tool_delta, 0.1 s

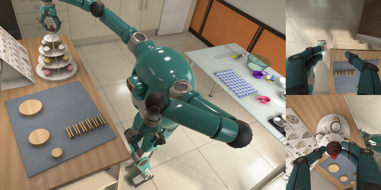R -476 675 1218, -1 100 0, 100 1 -4, 36, tips 0 -27 145, 12 26 146, -12 26 146. L 106 697 456, 0 100 -1, -89 0 -46, 60, tips 0 39 145, 12 -38 147, -12 -38 146. Base. Camera 981, 9 69 72, 99 -13 0

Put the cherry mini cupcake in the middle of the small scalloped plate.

R492497503500500499485t500502499i500499500m500498500 L500500500t500500500i500501499m500500500 B500500500
